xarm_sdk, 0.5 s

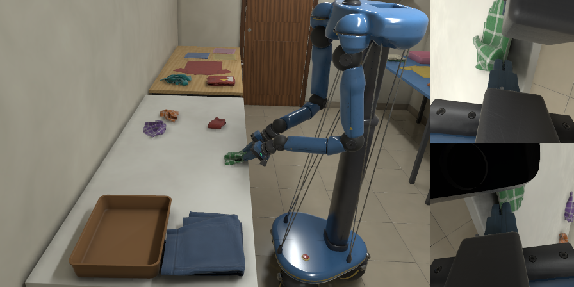R 442 -41 36, 75 3 -66, 66 0 75, 3. L 442 39 41, 68 -41 -61, -66 0 -75, 2. Base. Camera 572 1676 950, 2 -89 -45, -100 -3 2
right.set_servo_cartesian([441.7, -41.3, 35.9, 131.6, -1.1, 91.1])
right.set_gripper_position(25)
left.set_servo_cartesian([442.1, 39.0, 40.9, -129.0, -15.8, -108.7])
left.set_gripper_position(15)
base.move(0.0, 0.0, 0.0)

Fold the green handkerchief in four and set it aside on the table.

right.set_servo_cartesian([413.5, -42.1, 15.4, 130.0, -1.2, 91.1])
right.set_gripper_position(21)
left.set_servo_cartesian([414.9, 39.5, 21.0, -127.5, -15.3, -109.1])
left.set_gripper_position(27)
